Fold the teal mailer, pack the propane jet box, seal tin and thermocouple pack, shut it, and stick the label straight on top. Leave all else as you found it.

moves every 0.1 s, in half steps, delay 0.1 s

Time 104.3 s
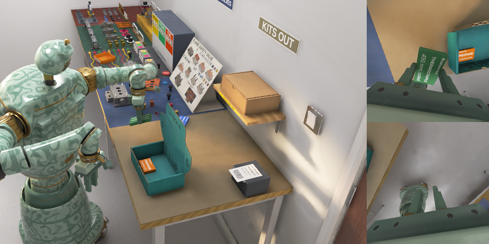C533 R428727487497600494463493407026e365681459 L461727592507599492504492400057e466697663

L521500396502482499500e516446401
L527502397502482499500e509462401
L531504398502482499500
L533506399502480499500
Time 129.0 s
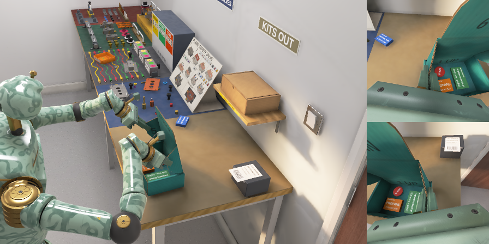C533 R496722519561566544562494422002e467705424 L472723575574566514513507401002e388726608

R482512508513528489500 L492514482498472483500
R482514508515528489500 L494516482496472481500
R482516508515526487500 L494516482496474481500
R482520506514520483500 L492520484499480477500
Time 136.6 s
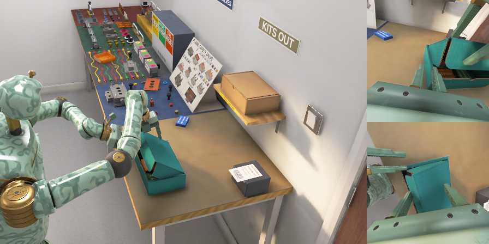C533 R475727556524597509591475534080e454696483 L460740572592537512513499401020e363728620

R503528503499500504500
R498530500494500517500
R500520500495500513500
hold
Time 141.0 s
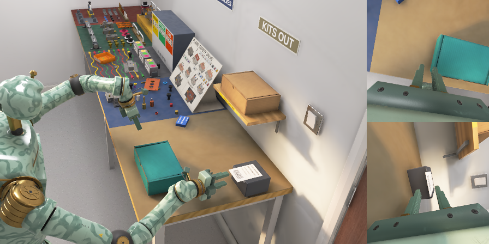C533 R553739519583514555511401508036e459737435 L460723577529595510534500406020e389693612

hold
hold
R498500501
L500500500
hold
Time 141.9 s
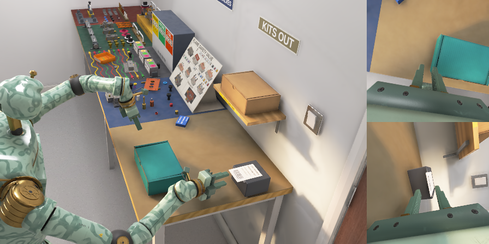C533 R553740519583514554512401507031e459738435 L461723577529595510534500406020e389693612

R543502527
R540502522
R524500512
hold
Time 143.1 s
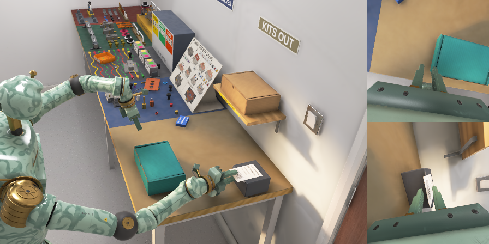C533 R562740525583514555512401507024e462731448 L461723577529595510534500406020e389693612

hold
R499500498500500500476
hold
hold
hold
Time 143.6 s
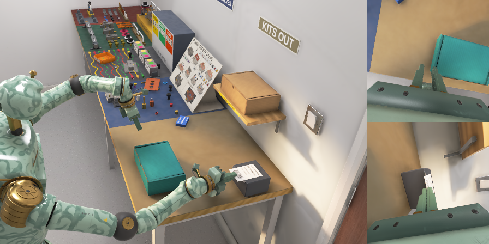C533 R562740525583513555512401507000e462731448 L461723577529595510534500406020e389693612

hold
hold
R498490500
R495474497
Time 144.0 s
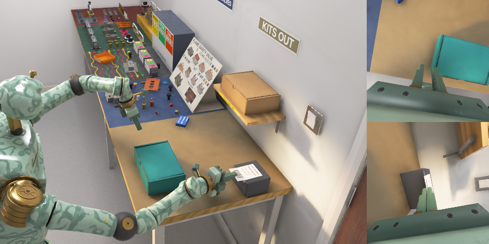C533 R563740525583513555511401507000e462731448 L461724577529595510534500406020e389693612

R489444493
R480426491
R465430493
R449444500
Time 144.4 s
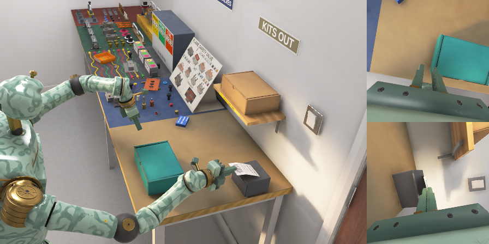C533 R560729524583514554511401507000e463727443 L460723577529595510534500406020e389693612

R425464511
R405484520
R396494522498502500500
R396498522
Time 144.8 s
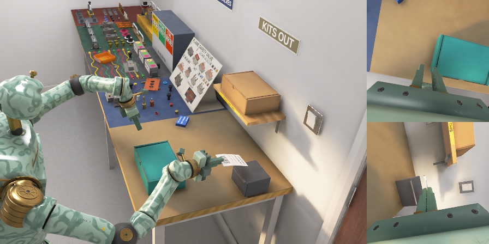C533 R544721526583514554512401508000e462731435 L461724577529595510534500406020e389693612

R395498524500500500500
R395498524
R395498524
R395496524
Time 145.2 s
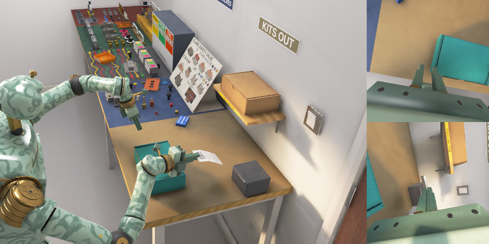C533 R521721530583515554512401509000e458740436 L461723577529595510534500406020e389693612

R395496526
R395496526502502499500
R397500526e467538550
R396504528e465536553
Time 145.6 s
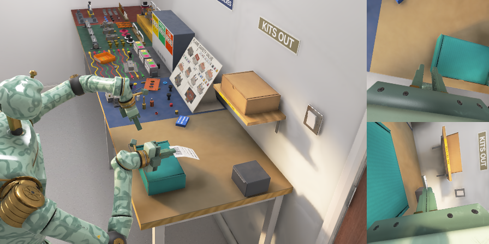C533 R498721535583514554512401508000e452748443 L461723577529595510534500406020e389693612

R401510527
R412512524500502500500
R447508516
R482502506
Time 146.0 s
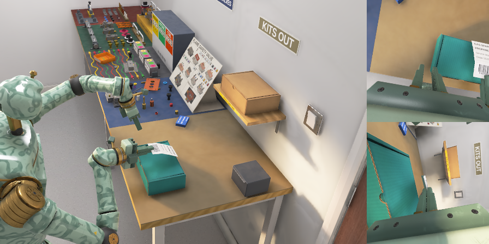C533 R477723541584514553512401508000e443757453 L461723577529595510534500406020e389693612

hold
hold
hold
hold
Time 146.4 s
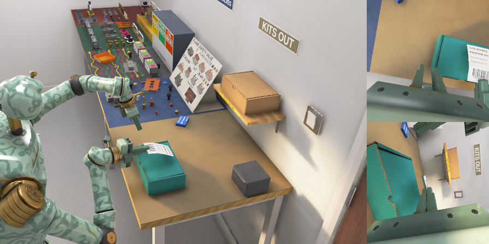C533 R474723542584514553512401508000e441757455 L461723577529595510534500406020e389693612

R500520500 L530506478500500500516
R500542500 L560514457
R500548498499500504500 L572518448
R499542498496500509500 L572516448
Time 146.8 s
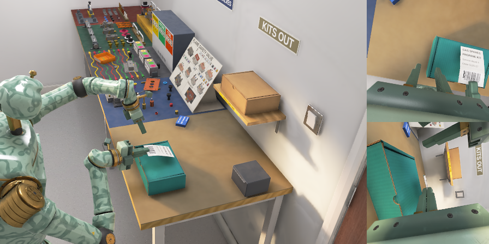C533 R475729542584515552512401508000e440759452 L469726571529595510534500406036e399694604

R494538499493500513500e492506498 L570516449
R494532499490500514500 L570518449
R496518499493500511500 L568520449
L562524447
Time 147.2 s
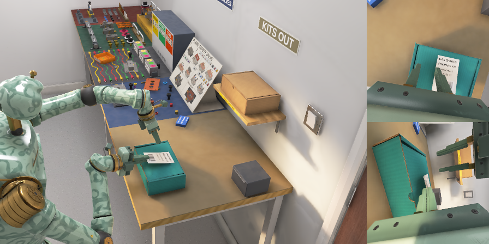C533 R474737542582525551521403513000e438761452 L485730561528595510534500406036e411696588

L548538448
L531552450
L515552471
L504540491
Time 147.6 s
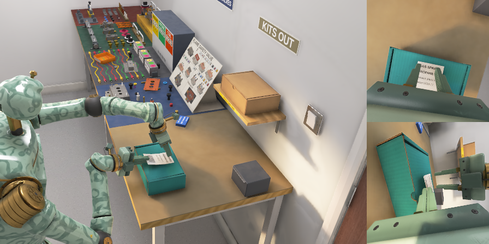C533 R474737541582526551522403514000e438761452 L495739550529595510534500406036e416701577

L499522498
hold
hold
R498498500498498500512
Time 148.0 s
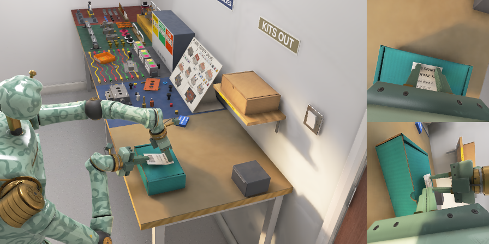C533 R474737541582526551522403513000e438761452 L495741550530595510535499406036e416702577

R496494499
R484490490
R470486478500500500500
R475484459
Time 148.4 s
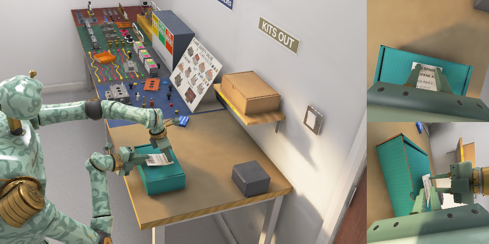C533 R472736540582526552522403514012e437762452 L494741549530595511534500406036e416702577

R499488444 L503514505
R522490425 L501502502
R535488414e519490414 L494490501
R545486414497500503500e526478412 L469486491500500500500
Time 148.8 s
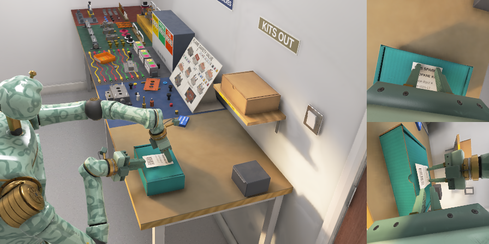C533 R473734526582526551522403514012e438763438 L494741549529595511534500406036e416701577

R554484421496500507500e526470420 L447494481
R566482432494500509500e529462431 L458514488
R577484438491502512500e532454444 L479526495
R582484442490502516500 L492506498
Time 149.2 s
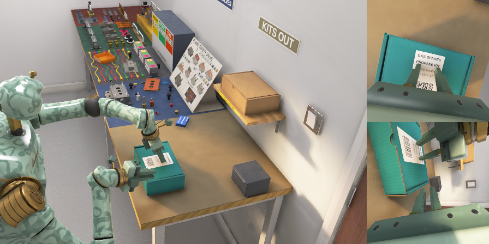C533 R484730511580531551526405517012e443757425 L487741547530595511534500406036e413702583

R575484446490500514500 L487490495
R545488468496500509500 L462486487
L441494480
R498498500 L452514486
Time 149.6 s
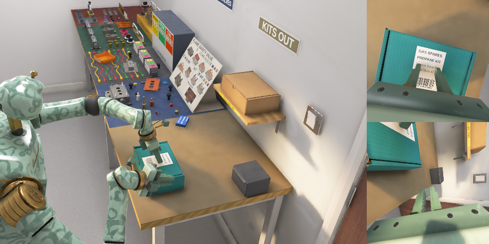C533 R500728500577542549536409522012e449747416 L482740545529595511534500406036e412701585

L477528492
L495522497
L497518497
hold
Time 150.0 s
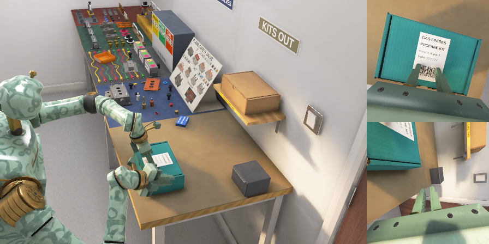C533 R499727500577542548536409522012e448747416 L476742543531595511534500406036e411701588

hold
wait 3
R502500500498500500500
hold
hold
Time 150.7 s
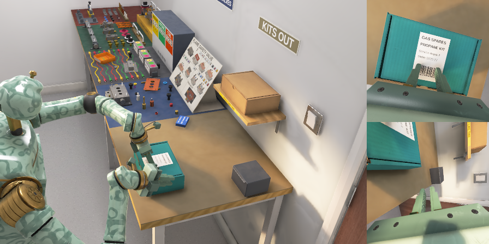C533 R500728500577542548536409523012e449747416 L476742543531595511534500406036e411701588

hold
L489484502499500504500
L477450509
L459432525
L445444532
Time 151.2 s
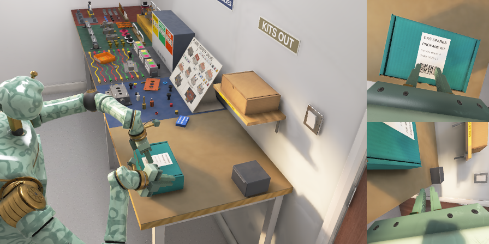C533 R500728500577542548536409523012e449747416 L474737544529595511534500406036e410697590

L461468524
R500502500
hold
hold
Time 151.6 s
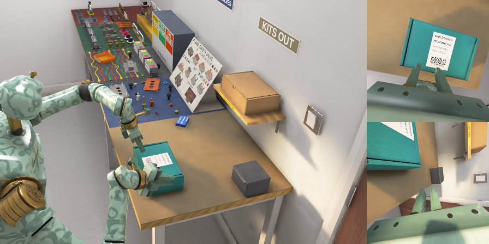C533 R500728500577542548536409523012e449747416 L466729549529595511534500406036e405691596

R509480469500500500540 L475488529500500500540e479498526
R518464441500500500540 L451476556500500500540e454494555
R510470457500500500540 L441472564500500500540e445488559
R501490486500500500540 L441474564500500500534e439488557
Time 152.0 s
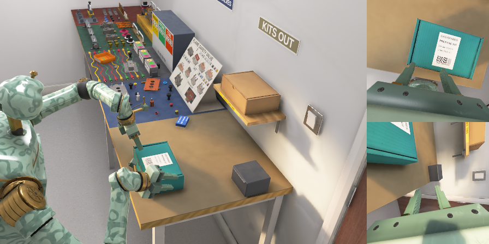C533 R502724494577542548536409523051e449744410 L461727555529595511534500406076e400691602

R500498500500500500540 L443474566e438488551
R500500500500500500520 L446474561
L466484537
L489494512
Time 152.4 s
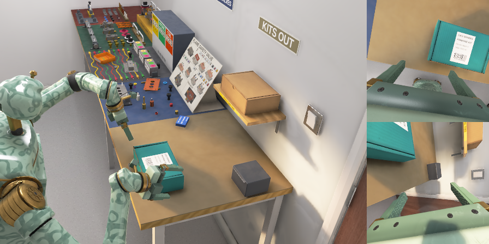C533 R502723492577542548536409523110e449743408 L448721569530595510534499406110e384688615

hold
hold
hold
hold
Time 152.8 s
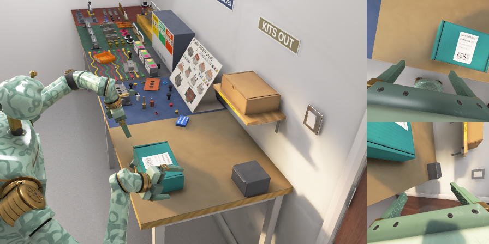C533 R503723492577543548536409523110e449743408 L447721570529595511534500406110e384688615

R498498500
hold
hold
hold
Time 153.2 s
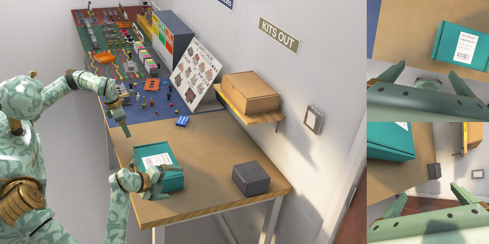C533 R502723492577543548536409523110e449743408 L447721570529595511534500406110e384688615

hold
hold
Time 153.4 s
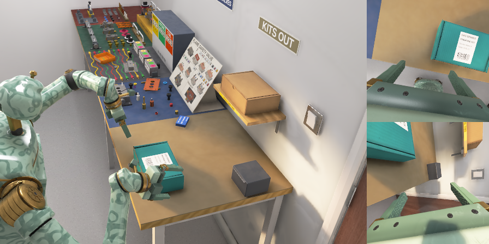C533 R502723492577543548536409523110e449743409 L447721570529595511534500406110e384688615

hold
hold
hold
hold
hold
hold
hold
hold
hold
hold
hold
hold
hold
L498498500
done
